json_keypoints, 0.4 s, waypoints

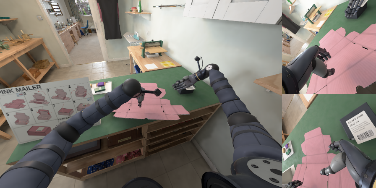R 606 -394 141, 3 92 -38, 63 -32 -71, 86, tips 14 -4 124, 21 97 126, 4 97 125, -13 97 122, -28 97 106. L 512 -115 129, 2 -2 -100, -91 41 -3, 39, tips 15 -20 124, 21 -74 125, 4 -74 125, -13 -75 122, -27 -77 109. Base. Head -14 42. Camera 132 -21 547, 72 -18 -67, -24 -97 0
{"right": {"points": [602.4, -504.8, 186.8, 573.4, -377.2, 178.6, 639.5, -410.8, 103.3], "thumb": [14.4, -3.6, 124.2], "index": [20.8, 97.3, 125.7], "middle": [3.9, 96.9, 125.5], "ring": [-12.8, 97.4, 121.8], "little": [-27.8, 96.8, 106.2]}, "left": {"points": [509.6, -113.5, 248.9, 485.2, -103.3, 128.2, 539.1, -127.5, 129.7], "thumb": [14.7, -19.7, 124.5], "index": [21.0, -73.9, 125.2], "middle": [4.0, -73.8, 125.0], "ring": [-12.7, -74.6, 121.7], "little": [-27.4, -76.6, 109.1]}, "base": [0.0, 0.0, 0.000], "head": [-0.243, 0.733]}

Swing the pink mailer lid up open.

{"right": {"points": [602.3, -504.6, 187.5, 573.2, -377.0, 179.6, 638.8, -410.4, 103.9], "thumb": [14.5, -3.5, 124.2], "index": [20.8, 97.2, 125.8], "middle": [3.9, 97.1, 125.5], "ring": [-12.8, 97.6, 121.7], "little": [-27.8, 97.6, 106.3]}, "left": {"points": [506.5, -112.9, 130.7, 479.1, -101.7, 10.7, 533.8, -125.2, 10.7], "thumb": [14.8, -19.7, 124.5], "middle": [4.1, -73.9, 125.0], "ring": [-12.6, -74.4, 121.7], "little": [-27.3, -76.4, 109.1]}, "head": [-0.245, 0.732]}
